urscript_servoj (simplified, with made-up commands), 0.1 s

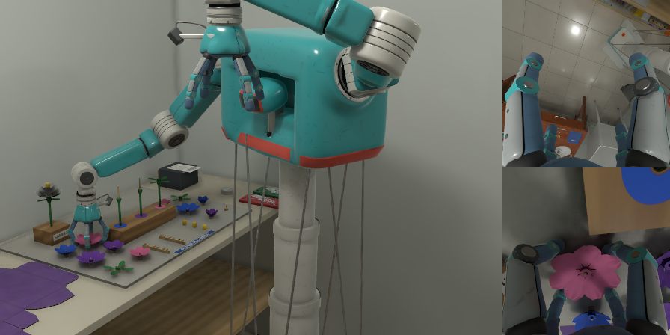R joints 16 35 -11 54 40 -71 -72, 397 -514 823, 0 -1 -100, 44 90 -1, 66, tips 0 -45 123, 35 0 122, 0 35 123, -36 0 122. L joints 89 72 -55 99 -71 111 -38, 424 313 1393, 0 0 -100, 0 -100 0, 126, tips 0 73 123, 73 0 123, 0 -73 123, -73 0 123. Torso joints 672. Base. Camera 1009 1225 1590, -55 -78 -29, -82 57 0
right: servoj([0.2872, 0.6194, -0.1910, 0.9415, 0.6913, -1.2318, -1.2582])
right: rq_move(121)
right: set_thumb([0.000, -0.045, 0.123])
right: set_index([0.035, 0.000, 0.122])
right: set_middle([0.000, 0.035, 0.123])
right: set_ring([-0.036, 0.000, 0.122])
left: servoj([1.5565, 1.2634, -0.9546, 1.7335, -1.2446, 1.9415, -0.6661])
left: rq_move(0)
left: set_thumb([0.000, 0.073, 0.123])
left: set_index([0.073, 0.000, 0.123])
left: set_middle([0.000, -0.073, 0.123])
left: set_ring([-0.073, 0.000, 0.123])
set_torso([0.672])
set_base([0.000, 0.000, 0.0000])

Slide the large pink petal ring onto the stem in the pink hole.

right: rq_move(120)
right: set_thumb([0.000, -0.040, 0.124])
right: set_index([0.039, 0.000, 0.122])
right: set_middle([0.000, 0.039, 0.123])
right: set_ring([-0.039, 0.000, 0.123])
set_base([0.000, 0.000, 0.0005])
